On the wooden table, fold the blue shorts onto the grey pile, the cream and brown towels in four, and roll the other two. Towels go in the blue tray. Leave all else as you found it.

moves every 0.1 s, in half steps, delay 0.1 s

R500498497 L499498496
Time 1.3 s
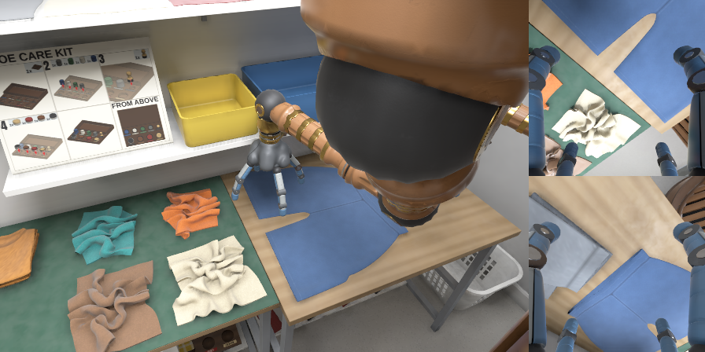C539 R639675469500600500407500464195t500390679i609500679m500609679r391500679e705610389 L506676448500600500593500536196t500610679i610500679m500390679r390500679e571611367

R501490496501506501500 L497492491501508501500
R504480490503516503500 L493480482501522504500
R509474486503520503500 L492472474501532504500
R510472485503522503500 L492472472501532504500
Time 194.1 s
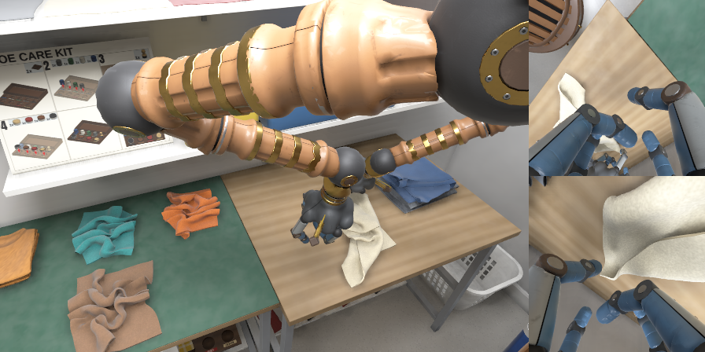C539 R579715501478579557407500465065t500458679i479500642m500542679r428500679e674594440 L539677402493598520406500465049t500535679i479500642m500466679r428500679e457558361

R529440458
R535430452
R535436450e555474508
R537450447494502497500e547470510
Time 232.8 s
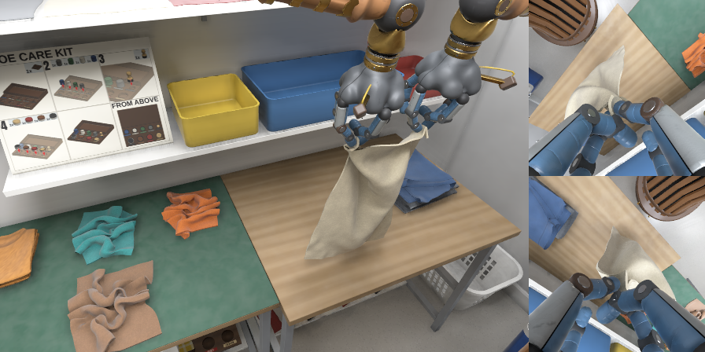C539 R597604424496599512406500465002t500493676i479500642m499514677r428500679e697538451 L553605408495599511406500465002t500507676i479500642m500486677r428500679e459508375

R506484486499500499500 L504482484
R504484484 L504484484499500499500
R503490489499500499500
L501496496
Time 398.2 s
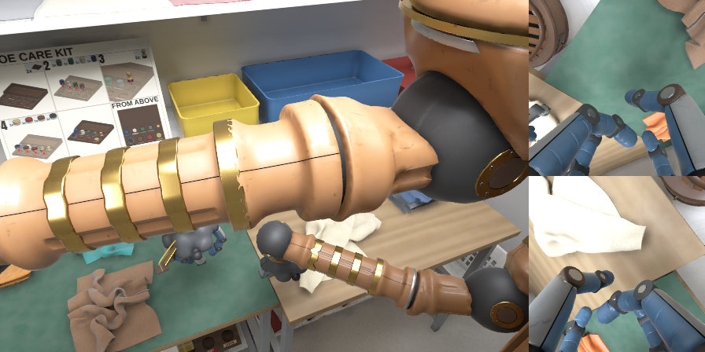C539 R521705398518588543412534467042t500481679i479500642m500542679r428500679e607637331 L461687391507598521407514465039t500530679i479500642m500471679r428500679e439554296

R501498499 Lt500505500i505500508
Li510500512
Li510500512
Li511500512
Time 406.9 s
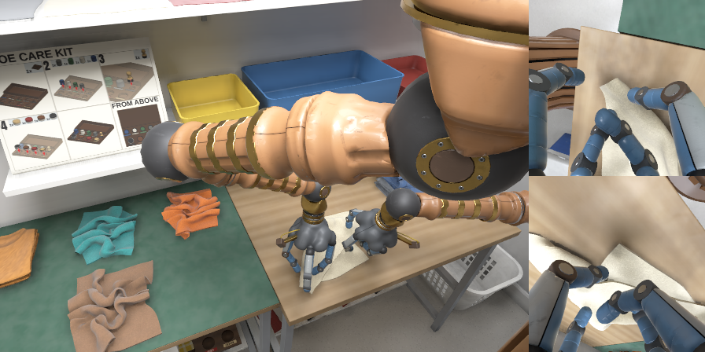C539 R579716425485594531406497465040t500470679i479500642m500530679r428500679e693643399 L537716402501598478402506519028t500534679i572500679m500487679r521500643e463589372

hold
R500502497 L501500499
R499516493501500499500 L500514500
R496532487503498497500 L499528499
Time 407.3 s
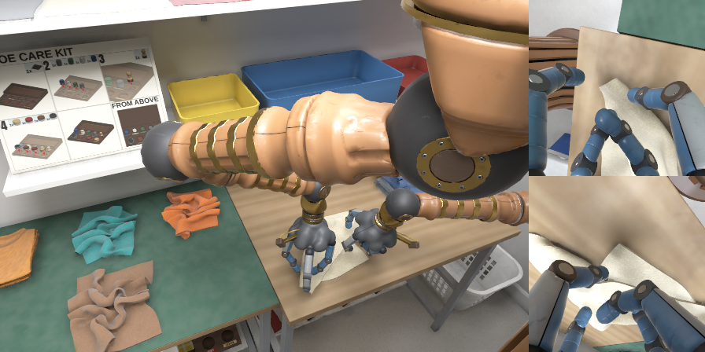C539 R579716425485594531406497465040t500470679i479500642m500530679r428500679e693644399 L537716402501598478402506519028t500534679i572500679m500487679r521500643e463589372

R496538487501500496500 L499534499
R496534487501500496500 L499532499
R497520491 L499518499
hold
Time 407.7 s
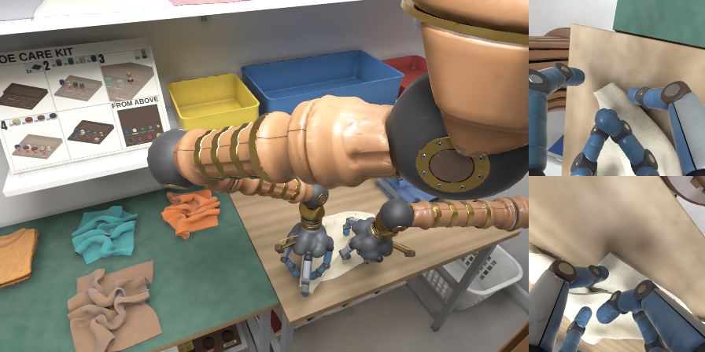C539 R577724422488594532406500465040t500470679i479500642m500530679r428500679e689645398 L536723402501597478402506519028t500534679i572500679m500487679r521500643e465593372

hold
hold
R501502499 L503500500
R501504499 L501502499
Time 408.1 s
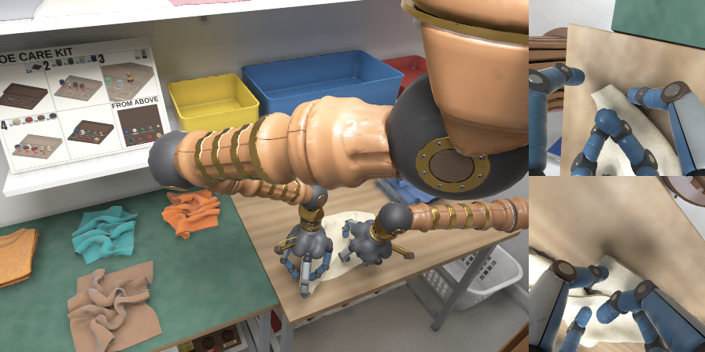C539 R577724422488594532407500464040t500470679i479500642m500530679r428500679e689645398 L536724402501598478402506519028t500534679i572500679m500487679r521500643e465594371

hold
L501500499
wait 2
R501500499 L501500499
R501502499 L501502499
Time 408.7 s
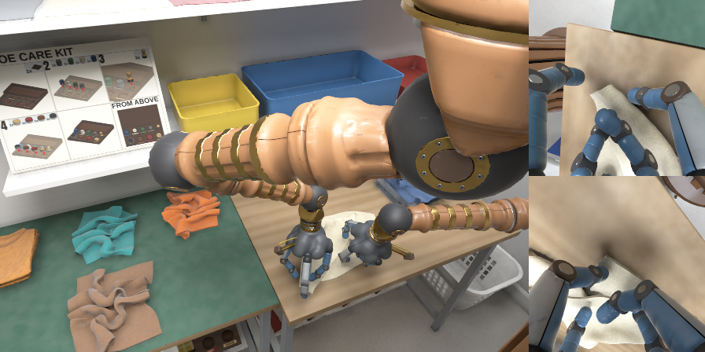C539 R577725422488594532407500464040t500470679i479500642m500530679r428500679e689645398 L536725402501598478402506519028t500534679i572500679m500487679r521500643e465594371

hold
hold
hold
R501502499 L501500499
Re497504491 L501502499
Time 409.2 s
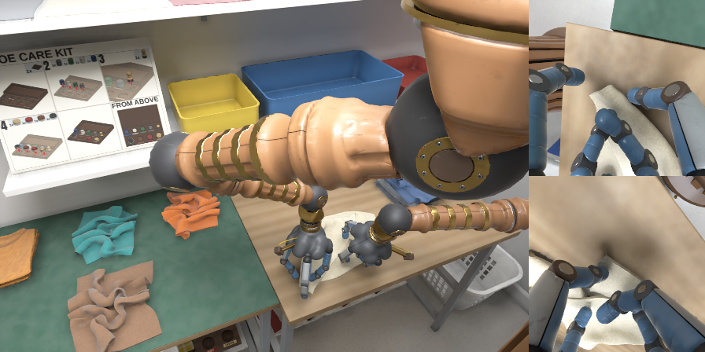C539 R577726422488594532407500464040t500470679i479500642m500530679r428500679e689645398 L536725402501598478402506519028t500534679i572500679m500487679r521500643e465594371

R501502499
L501500499
hold
hold
L501502499
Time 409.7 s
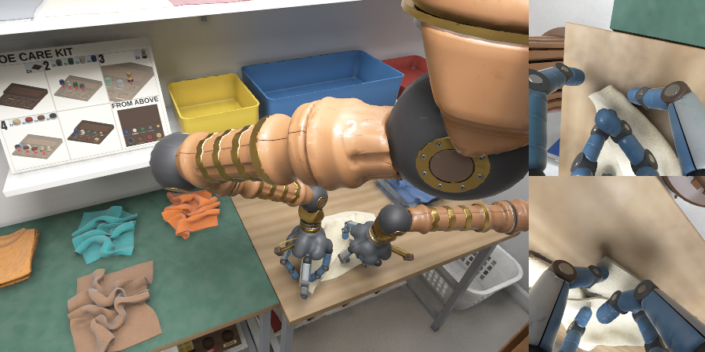C539 R577726422488594532407500464040t500470679i479500642m500530679r428500679e689646397 L536725402501598478402506519028t500534679i572500679m500488679r521500643e465595371

R501502499
L501502499
R501502499
hold
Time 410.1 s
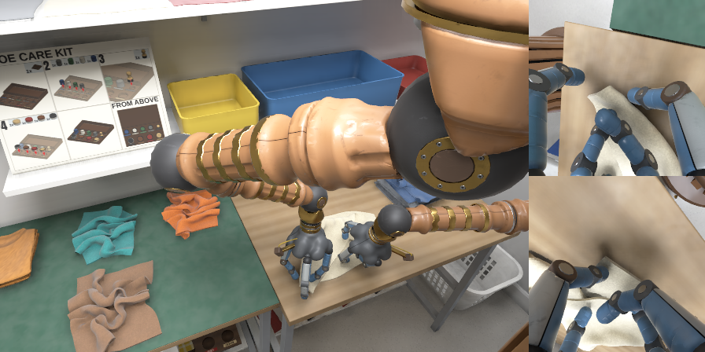C539 R577726422488594532407500464040t500471679i479500642m500530679r428500679e689646397 L536726402501598478402506519027t500534679i572500679m500488678r521500643e465595371

hold
L501502499
L501504499
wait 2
Lt500492503
hold
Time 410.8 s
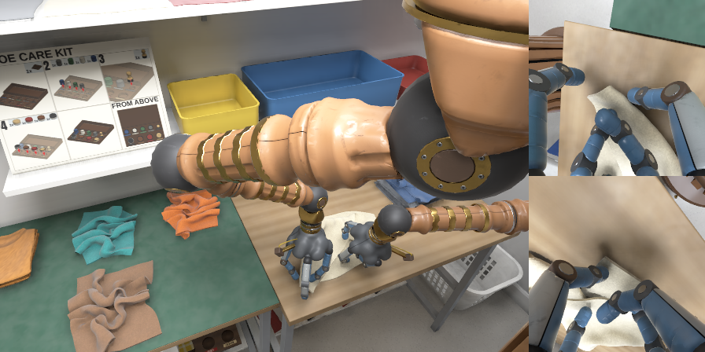C539 R577726422488594532407500464040t500471679i479500642m500530679r428500679e689646397 L536726402501598478402506519027t500534679i572500679m501488678r521500643e466595371

Lt500493502
L504506496
hold
hold
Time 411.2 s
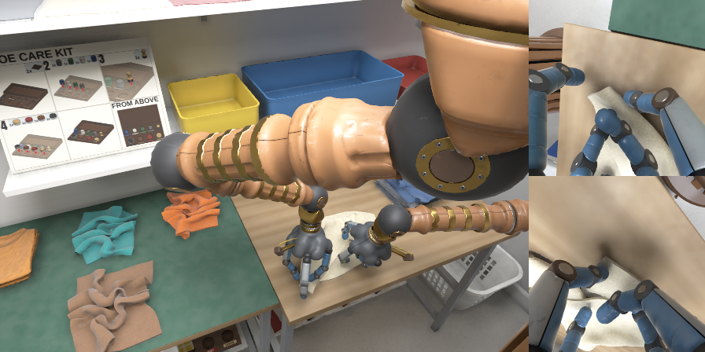C539 R577726422488594532407500464039t500471679i479500642m500530679r428500679e689646397 L535726402500598479402504519020t500527682i572500679m501488678r521500643e466595372

hold
hold
hold
Rt500507500m500493500
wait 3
R503502500
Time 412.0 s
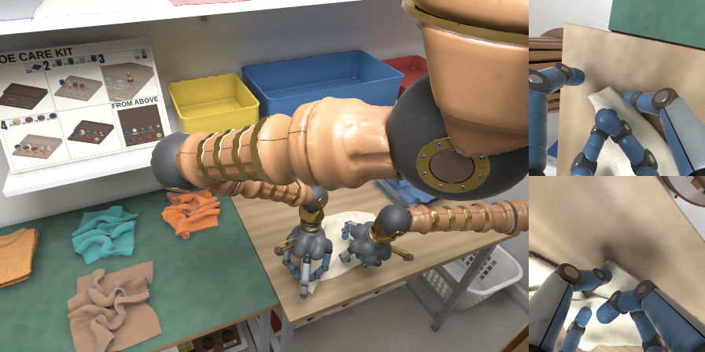C539 R577726422488594532407500464028t500477679i479500642m499525679r428500679e689646397 L535726402500598479402504519020t500527682i572500679m500488678r521500643e466595372

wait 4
Lt500488499m500514491
Lt500482494
Lm500513492
Rm501498500 Lt500490495m500508495
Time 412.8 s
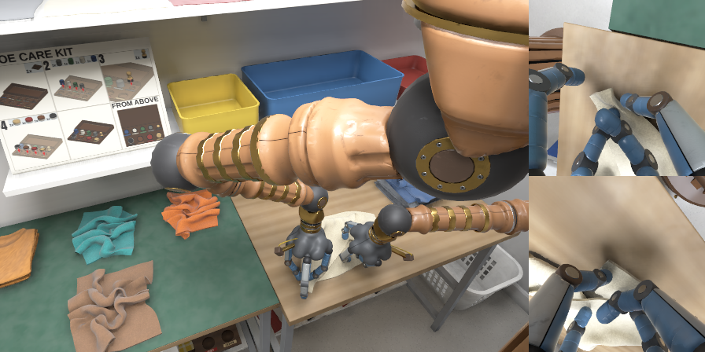C539 R577726422488594532407500464027t500478679i479500642m499524679r428500679e689646397 L536726402500598478402505519003t500518680i572500679m500495674r521500643e466595372

Lt500489495
Lt500487495
Lt500486494
Lt500486494
Lt500486494
Lt500485493
Lt500485493
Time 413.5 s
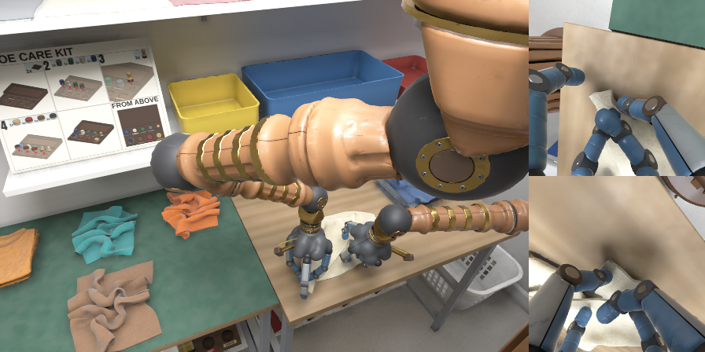C539 R577726422488594532407500464026t500478679i479500642m499523679r428500679e689646397 L536726402501598478402505519001t500514681i572500679m500493675r521500643e466595372

Lt500485493
Rt500510500m501493500 Lt500485493
Rt500514497m501488496 Lt500484493
Rt500516495m501487495
Rt500519490m501486493
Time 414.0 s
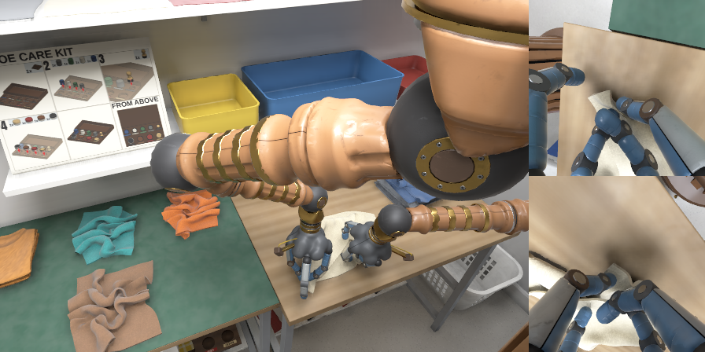C539 R577726422488594532407500464009t500488677i479500642m499517678r428500679e689646397 L536726402501598478402505519001t500512681i572500679m500492675r521500643e466595372

Rm500487493
Rm500487493
hold
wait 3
R503482500 L504486496
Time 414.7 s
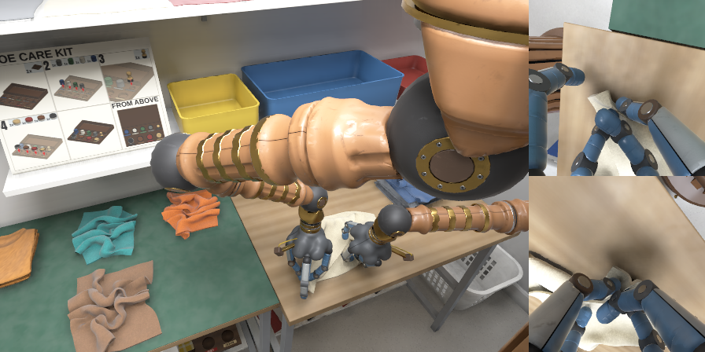C539 R577726422488594532407500465001t500494675i479500642m500515677r428500679e689646397 L536726402501598478402505519001t500512682i572500679m500491676r521500643e466595372

R503462500 L504466496
R501454499 L501454499e486468505
R500454497 L501454499
R501456499 L501454499
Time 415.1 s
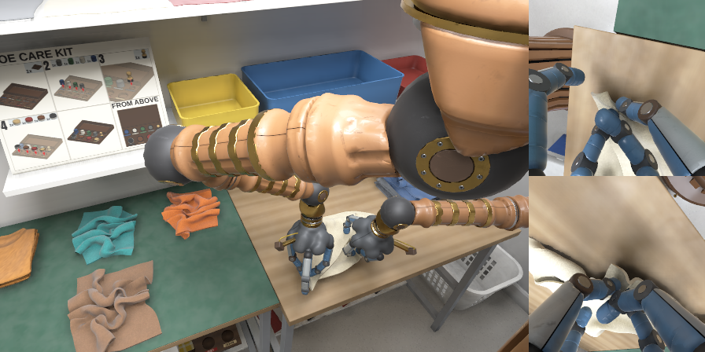C539 R577718422488594532407500464001t500494675i479500642m500515677r428500679e690645398 L536718402501598479402505519001t500512682i572500679m500491676r521500643e463591372

R501460499e497502497 L501458499
R501474499 L501474499
L501492499500502500500
hold
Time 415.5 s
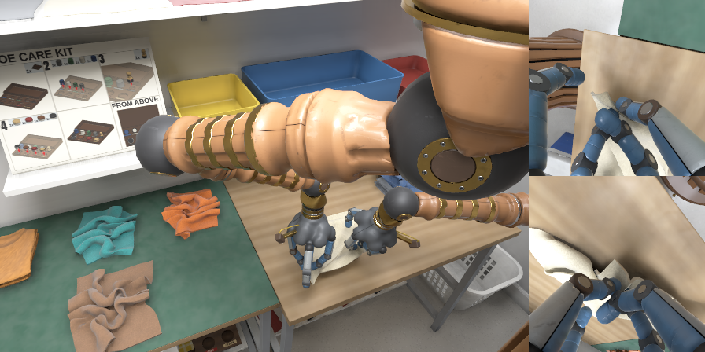C539 R577711422488594532407500464001t500495675i479500642m500515677r428500679e690645398 L536711402501598479402506519001t500512682i572500679m500491676r521500643e461586372

hold
hold
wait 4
R504474510494500500500 L503474511507494499500
R507448521487500501500 L501448524516488496500
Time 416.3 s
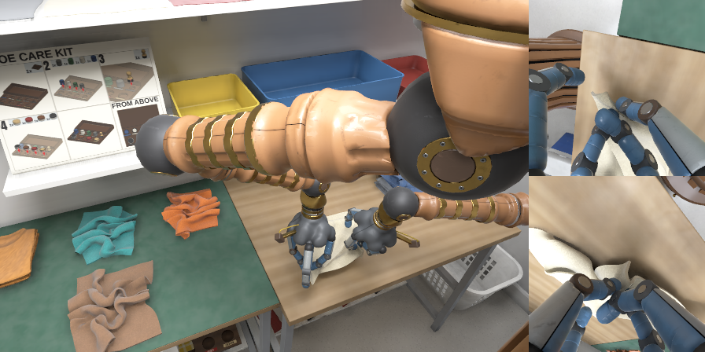C539 R577711422488594531407500464001t500495675i479500642m500515677r428500679e690645398 L536711402501598479402506519001t500512682i572500679m500491676r521500643e461586372

R510440524486500503500 L501440527518488496500
R511442526486500503500e500500500 L503444525517488497500
R510444527484498501500e493502496 L502444528516488496500
R510444527484498501500e489504500 L502442528517488495500
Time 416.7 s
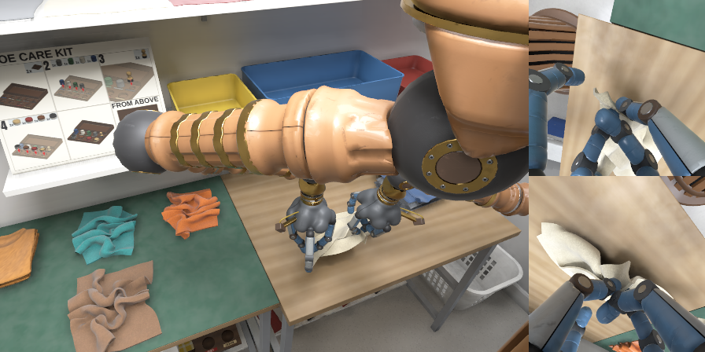C539 R579698428487597520407495464001t500495675i479500642m500515677r428500679e691644399 L536698409505600493401506511001t500512682i572500679m500491676r521500643e455580366

R508442526484500501500 L502442528518488496500
R508442526486500503500 L503444525517488495500
R510444524486500503500 L503444525517488495500
R510446524486500503500 L503444525516486496500
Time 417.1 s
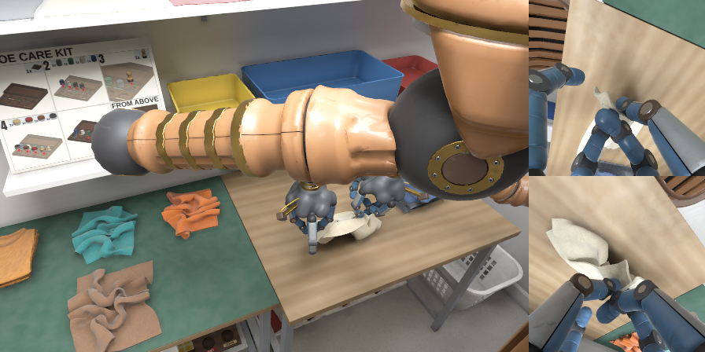C539 R580685434485598509407489465001t500495675i479500642m500515678r428500679e688645400 L536685417509599507400509502001t500512682i572500679m501491676r521500643e450576359

R505452520e487488532 L500452520509480494500
R500458517499500501500e501476552 L497458517500474494500
R497462514499500501500e506468561 L497462514497470494500
R497462514497500503500e509464561 L496462513497468494500
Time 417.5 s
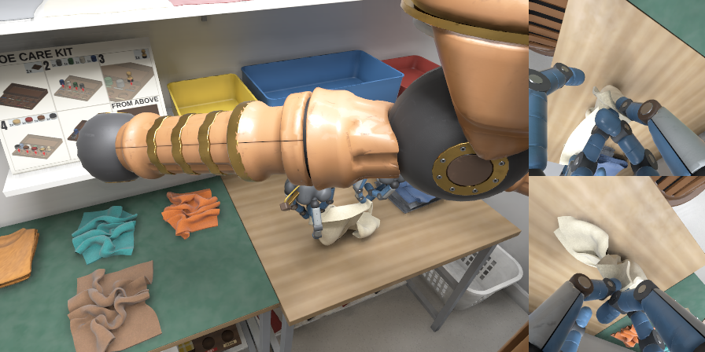C539 R580675438484599503407486465001t500495675i479500642m500515678r428500679e686642407 L536675421511599513402513486001t500512682i572500679m501491676r521500643e448574354

R497462514e511462560 L496462513497468494500
R498462513500500503500e512460558 L496462513497470494500
R498460513e512458558 L497462514497470491500
R497460514499500504500e512456558 L496460513496468493500
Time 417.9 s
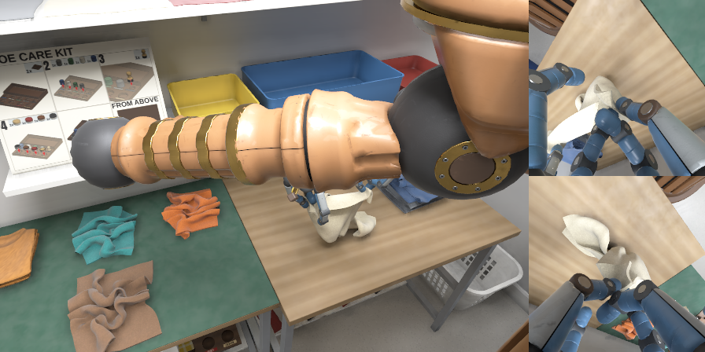C539 R579667441482598503407484466001t500495675i479500642m500515678r428500679e688634420 L534666425513598513409517462001t500512682i572500679m501491676r521500643e447575351

R496462513e513454557 L496460513497468494500
R497462514499500504500e509452552 L497462514497470494500
R498460516e505462540 L498462513496470493500
R498460513499498504500e504462538 L497462511497468494500
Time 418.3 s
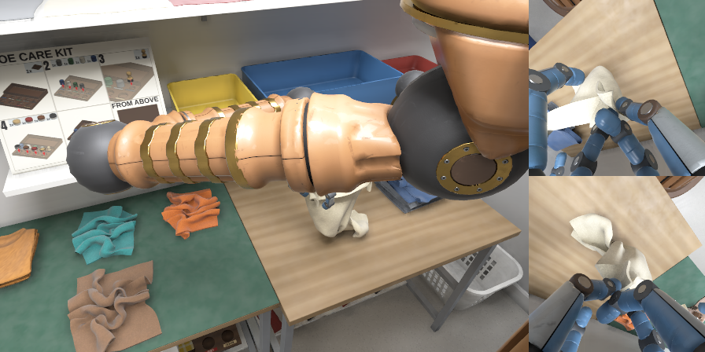C539 R578658445480598502408482466001t500495675i479500642m500515678r428500679e690623432 L533658428515598514422521441001t500512682i572500679m502491676r521500643e446575349

R497462511e505454542 L496462513497468494500
R498462513e501464533 L496462513496470493500
R498468510499500501500e497478520 L497466508496468493500
R500472506e497486514 L499472504496468496500
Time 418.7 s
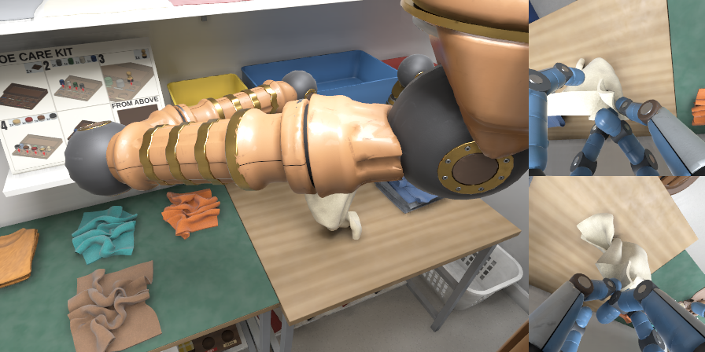C539 R577649448478598501408480465001t500495675i479500642m500515678r428500679e691615440 L532649431517597515441522423001t500512682i572500679m502491676r521500643e446575348

R500474503e500482517 L501474501494468494500
R501474501e503472523 L503474503494466494500
R501474504499500501500e504468524 L500474503494466494500
R500474503e504468524 L500474503494468494500
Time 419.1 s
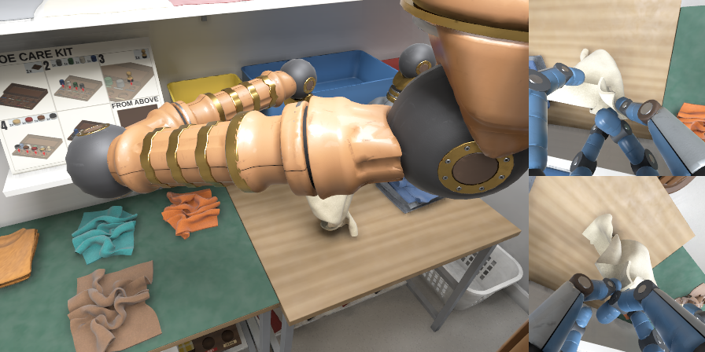C539 R577644449478598501408480465001t500495675i479500642m500515678r428500679e690610444 L531644432517597515464521409001t500511682i572500679m503491676r521500643e446576348

R500474503e500476520 L500476503494468494500
R500474503501500501500e496484513 L500474503496466496500
R501474501 L500474503493466496500
R501474501 L500474503494466494500e503498509
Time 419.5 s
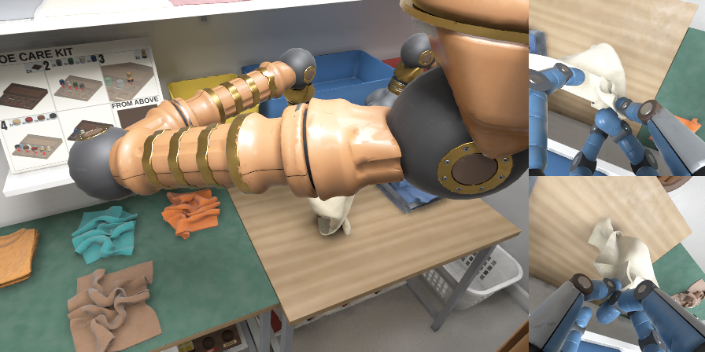C539 R576638450477597501409479465001t500495675i479500642m500515678r428500679e690605448 L531638433517597516490518402001t500511682i572500679m503491676r521500643e447577348

R501476504e497478517 L500476503494466494500e501498507
R500474503e501466521 L500474503494468494500e503500509
R500474503e501464521 L500474503494468494500e503500509
R500474503499500501500e503464520 L500474503494466494500
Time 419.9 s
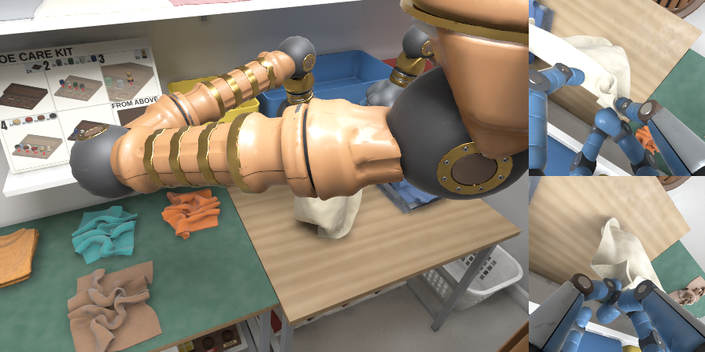C539 R576633451477597501409479465001t500495675i479500642m500515678r428500679e690600452 L531633435518597516516513402001t500511681i572500679m504491676r521500643e447577349

R500474503 L501474501494466494500
R500474503 L501474501494468494500
R501474501 L500474503493468496500
R501474501 L500474503493466496500
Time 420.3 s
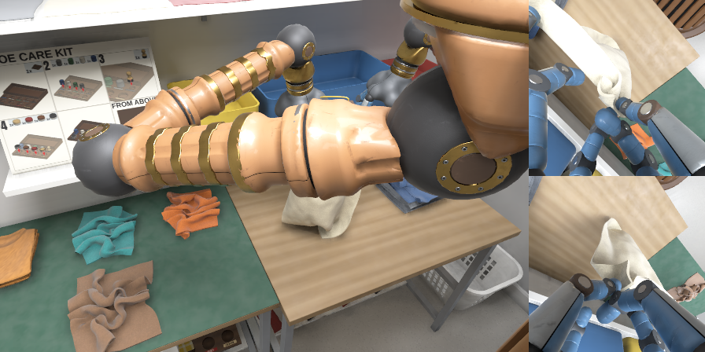C539 R575627452476597500409478466001t500495675i479500642m500515678r428500679e690594455 L530627435518597516542507409001t500511681i572500679m504491676r521500643e447577350

R501476501 L501476501496466496500
R503478500 L501478499496468496500
R501478499e497474514 L503480497494468497500e501494510
R500480497501500499500e498460518 L503480497494466497500e501490513
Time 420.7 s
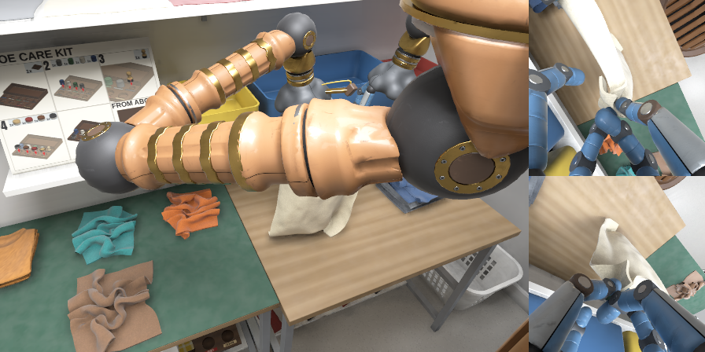C539 R575622452476597500409478466001t500495675i479500642m500515678r428500679e689591457 L530622436517597516564501423000t500511681i572500679m505491676r521500643e448577351

R503480497e500458517 L503478497493466496500
R503478497e500464514 L503478497493466496500
R501478499499500499500e494474511 L501480499494466497500
R501478499500500497500 L501478499494468497500
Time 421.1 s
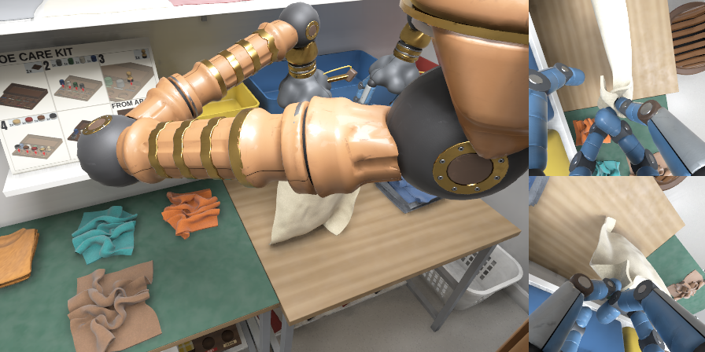C539 R575618452478597501408479466001t500495675i479500642m500515678r428500679e689583460 L530618436516597516582496443000t500511681i572500679m505491676r521500643e448576353

R501480499 L501478499494468497500
R503480497 L503480497494466497500
R503478497 L503480497496466496500
R503478497501500499500 L503478497496468496500
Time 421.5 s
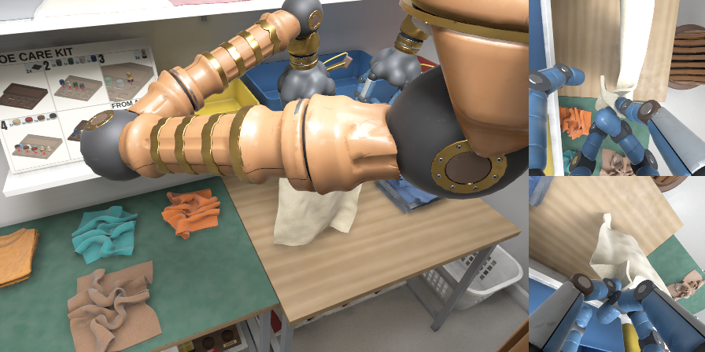C539 R575613452479598501408480466001t500495675i479500642m500515678r428500679e688579462 L530613436514598516594491467000t500511681i572500679m505491676r521500643e448575355

R501480496e494472511 L501478499493468496500e503488514
R500480497e498460513 L501480499493466496500e503486514
R501478499500500497500e501458513 L501478499494466497500
R503478497e498462510 L503478497494466497500
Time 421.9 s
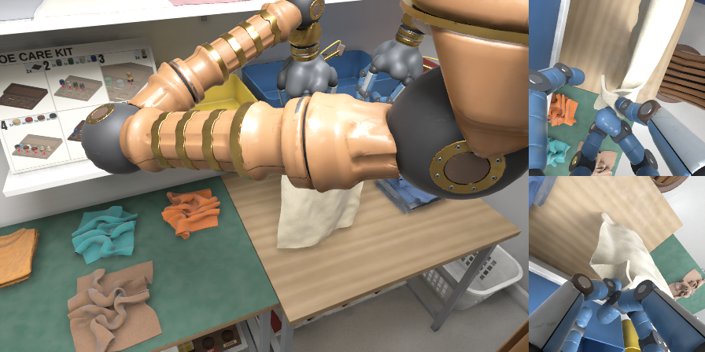C539 R575609452480598502408482466001t500495675i479500642m500515678r428500679e687573464 L530609436514598515599487493000t500511681i572500679m506491676r521500643e449573357

R501478499e498474507 L503480497494468497500
R501480499 L503480497494470497500
L503486500497480497500
hold
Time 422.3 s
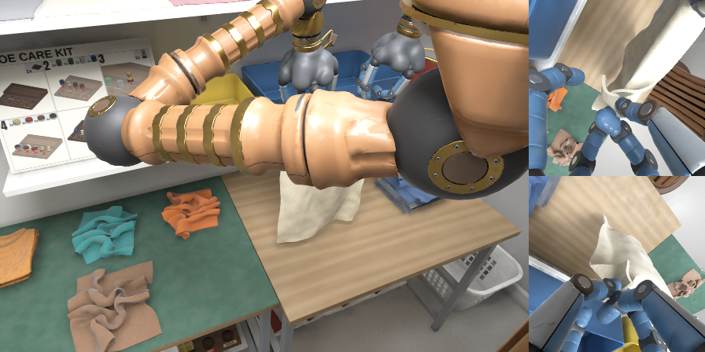C539 R575605452481598502408483465001t500495675i479500642m500515678r428500679e687567466 L530605436513598514597485517000t500511681i572500679m506491676r521500643e449571360

R503498497
L501498496
hold
hold
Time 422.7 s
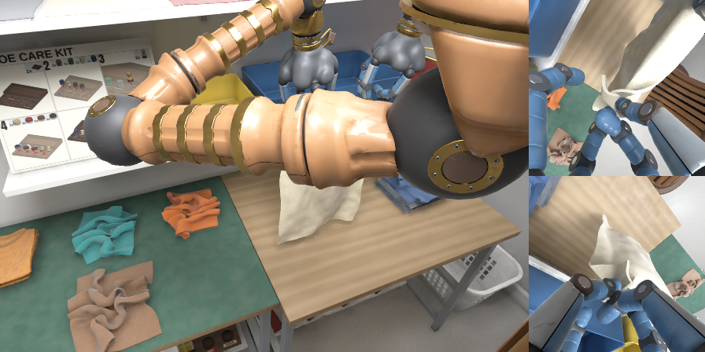C539 R575605452481598502408482466001t500495675i479500642m500515678r428500679e687566466 L530605436513598514597485518000t500511681i572500679m506491676r521500643e449571360

hold
L501498496
hold
hold
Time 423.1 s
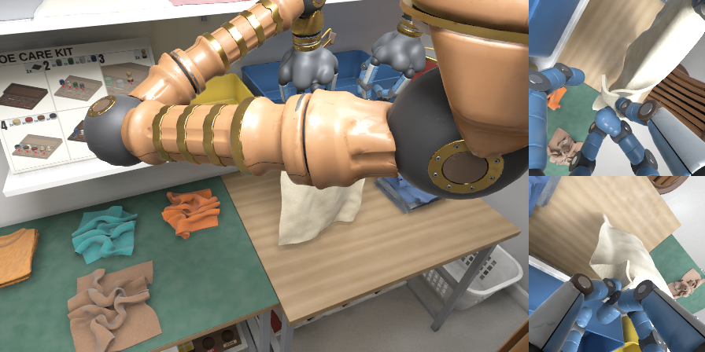C539 R575605452481598502408482466001t500495675i479500642m500515678r428500679e687566466 L530605436513598514597485518000t500511681i572500679m506491676r521500643e449571360

L503498497
hold
R503498497 B497500500
B487500500
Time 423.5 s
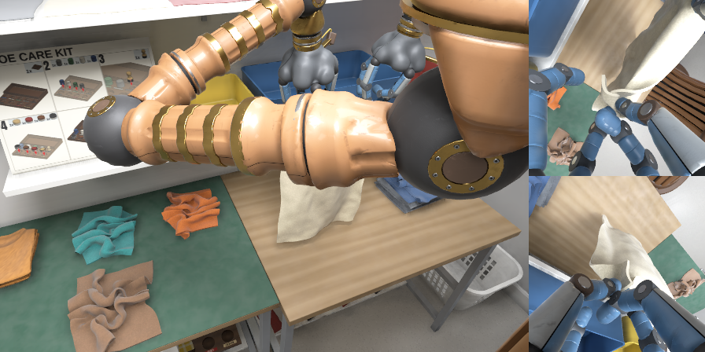C539 R575605452481598502408482466001t500495675i479500642m500515678r428500679e687566466 L530605436513598514597485518000t500511681i572500679m506491676r521500643e449571360

B472500501
B459500501
R507492482503500500500 B451500501
B450500502
